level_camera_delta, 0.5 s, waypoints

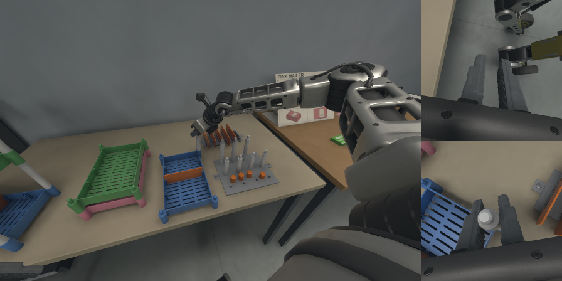R -65 333 491, -52 76 38, 57 -1 82, 17. L -294 313 40, 55 82 15, 26 0 -97, 16. Base. Head -30 37. Camera 469, 0 61 80, 100 0 0

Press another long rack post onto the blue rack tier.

R506496495499500501511 L500500500 B500500500
